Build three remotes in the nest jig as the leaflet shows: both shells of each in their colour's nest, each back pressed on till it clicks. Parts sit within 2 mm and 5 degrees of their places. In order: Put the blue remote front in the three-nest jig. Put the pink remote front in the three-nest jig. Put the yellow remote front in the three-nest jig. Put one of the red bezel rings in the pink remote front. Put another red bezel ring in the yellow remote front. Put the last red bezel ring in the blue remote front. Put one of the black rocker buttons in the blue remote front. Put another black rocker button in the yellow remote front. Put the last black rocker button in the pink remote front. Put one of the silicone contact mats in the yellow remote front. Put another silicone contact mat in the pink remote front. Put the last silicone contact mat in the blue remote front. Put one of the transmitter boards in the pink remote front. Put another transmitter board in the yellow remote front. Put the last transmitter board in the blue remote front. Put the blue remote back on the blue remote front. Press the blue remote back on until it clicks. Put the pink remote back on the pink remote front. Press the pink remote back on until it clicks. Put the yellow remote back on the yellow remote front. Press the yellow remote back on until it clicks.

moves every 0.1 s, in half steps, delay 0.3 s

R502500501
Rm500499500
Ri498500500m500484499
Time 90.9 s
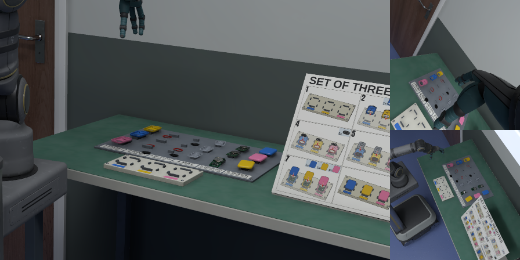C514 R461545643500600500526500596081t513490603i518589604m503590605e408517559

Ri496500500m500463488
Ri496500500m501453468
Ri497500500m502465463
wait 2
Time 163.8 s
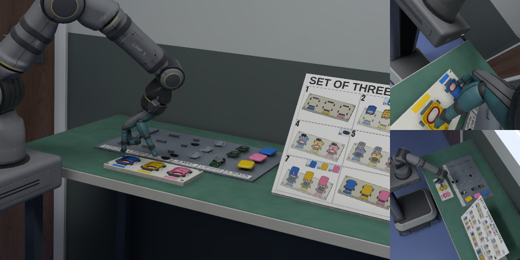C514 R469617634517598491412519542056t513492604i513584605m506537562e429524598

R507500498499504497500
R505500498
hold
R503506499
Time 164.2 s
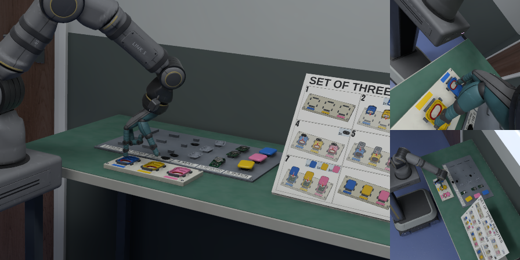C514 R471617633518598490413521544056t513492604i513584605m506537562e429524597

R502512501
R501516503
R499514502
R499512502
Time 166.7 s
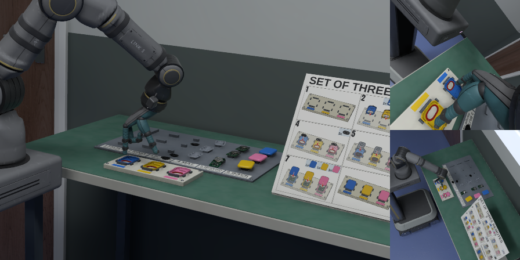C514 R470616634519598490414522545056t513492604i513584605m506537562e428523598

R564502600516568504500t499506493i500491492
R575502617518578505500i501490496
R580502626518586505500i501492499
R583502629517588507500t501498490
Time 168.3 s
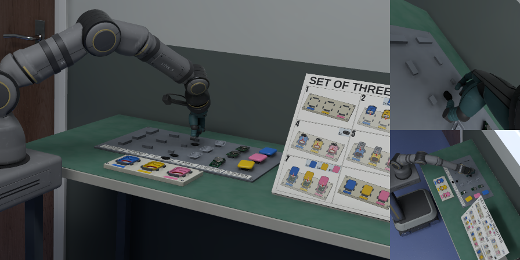C514 R505623691499600500526501597016t514519591i514559591m506537563e444544622

R500500500
hold
hold
R497510501
R497518503499500497500
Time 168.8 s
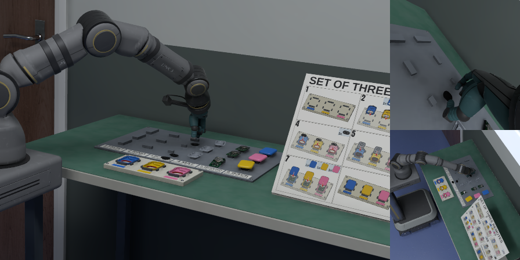C514 R505623691499600500527500596016t514519591i514559591m506537563e444545622

R497522503
R497520501
hold
R500506500
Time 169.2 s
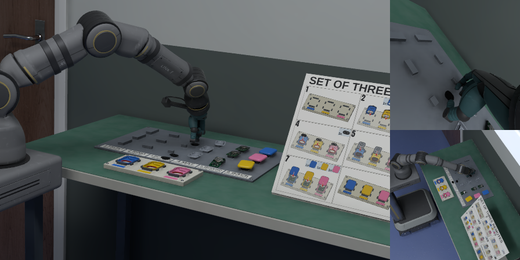C514 R505625691500600500527500596016t514519591i514559591m506537563e445545622

hold
hold
hold
Rt501505500i501495500
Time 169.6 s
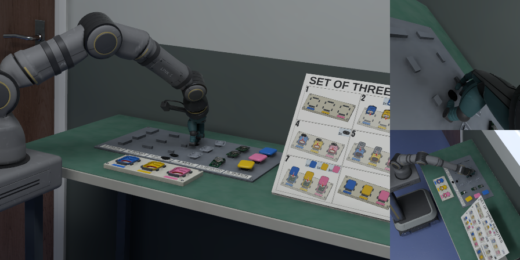C514 R505627691500600499527501596016t514519591i514559591m506537563e445546623

hold
Ri501495500
Ri500495500
Rt500502500i500495500
Rt500502500i500495500
Rt500503500i501495500
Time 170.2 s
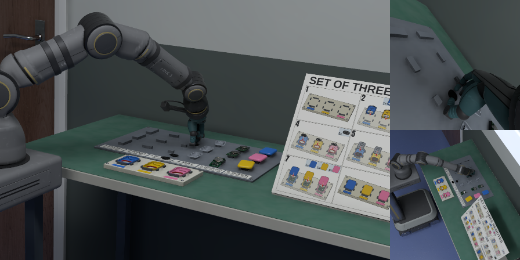C514 R505627691500600499527501596010t514523591i515554592m506537563e445546623

Rt500500499i500499499
Rt501502498i501497498m500500498
Rt501503498m500500497
Rt501505498i501496498
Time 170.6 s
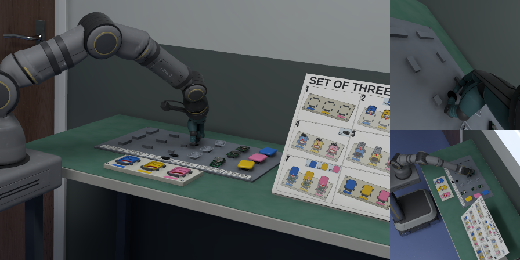C514 R505627691500600499527501596006t514525591i515550592m506537563e445546623

Rt500504498m500500497
Rm500500497
hold
Rm500500497
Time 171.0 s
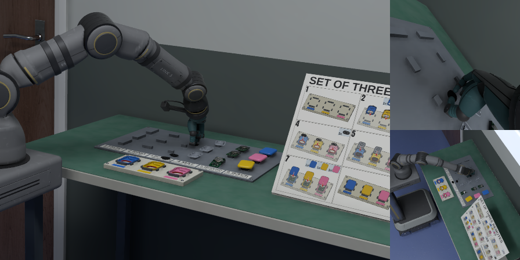C514 R505627691500600499527501596006t515525591i516550592m506537560e445546623

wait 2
R500492500
R500484500
R500474500
R499466497m500501499
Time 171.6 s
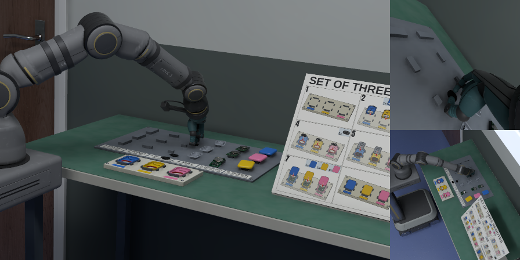C514 R505627691500600499527501596006t515525591i516550592m506537555e445546623

R492462488
R478466474502502501500
R456474447502504501500
R437484420500508500500
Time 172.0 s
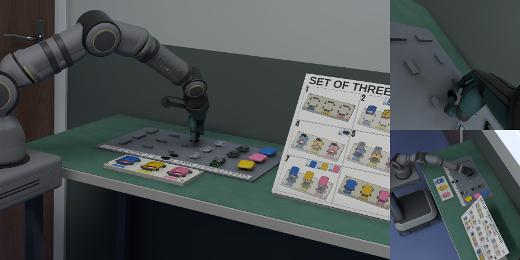C514 R505624691501600499527501596006t515525591i516550592m506537555e444544622

R421492400499510502500
R412496391499510502500
R408498385499512502500
R406498384499512502500
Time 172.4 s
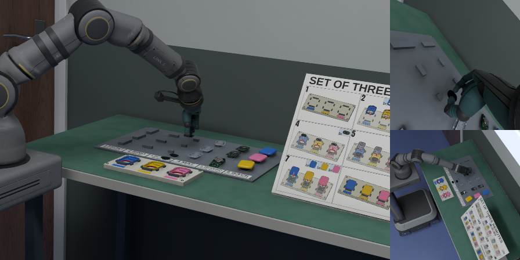C514 R500619684501600500530500596007t515525591i516550592m506538554e440536616

R406500384499512502500
R406500384499510502500
R408502383499510502500
R409504387499510502500
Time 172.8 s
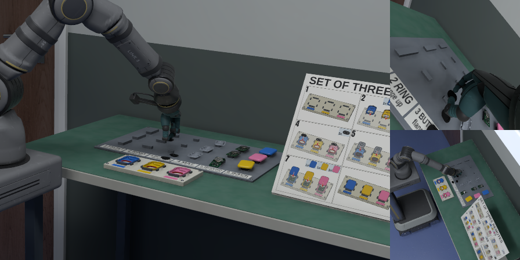C514 R486618667501600501536499593007t515525591i516550592m506538554e430524603

R420510402497510501500e417470483
R435514423497508503500e436480492
R459516450e465490495
R479514472499502502500e487498495
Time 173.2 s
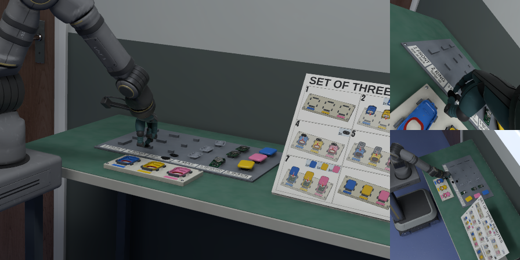C514 R471618648501600501541499591007t515525591i516550592m506538554e415517594

hold
hold
hold
hold
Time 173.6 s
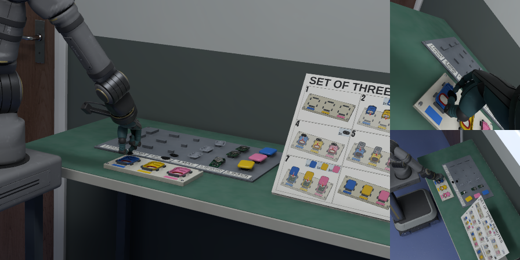C514 R463621638500600499544501590007t515525591i516550592m506538554e407515592

hold
R499508502
R499516504
R497520503
R499518504
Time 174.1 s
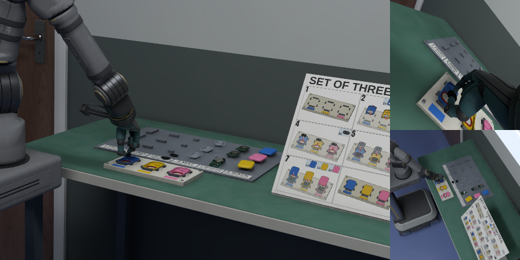C514 R462621637500600500544501590007t515525591i516550592m506538554e408515592

hold
hold
hold
R500500500
